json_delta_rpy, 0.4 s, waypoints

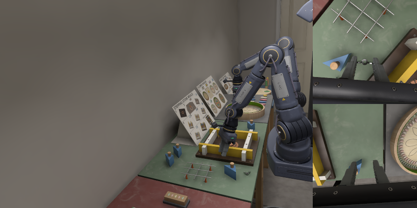R 392 -330 1017, 0 0 -100, -1 -100 0, 36. L 375 223 920, 25 18 -95, 57 -82 -1, 34. Base. Camera 100 1275 1564, 49 -82 -30, -87 -48 -13

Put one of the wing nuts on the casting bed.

{"right": {"position": {"x": 0.0, "y": -0.1, "z": -0.1}, "rotation": {"roll": 0.0, "pitch": -0.1, "yaw": -0.1}}, "left": {"position": {"x": 14.6, "y": -97.2, "z": 15.3}, "rotation": {"roll": -0.6, "pitch": -0.3, "yaw": 7.1}, "grip": 0.00}}
